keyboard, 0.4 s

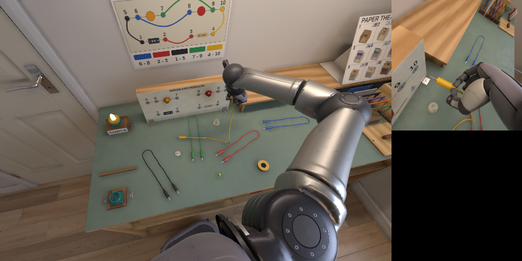R 153 532 513, -33 90 29, 94 33 6, 0, tips 14 30 91, 16 44 92, 6 37 56, -9 35 49. Base. Head -28 56. Camera 687, 0 83 56, 100 0 0

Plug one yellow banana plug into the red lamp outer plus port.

> a3 f13 w10 thumb 1 2 -1 index 0 -1 -1 middle 0 1 -2 ring 0 1 -2
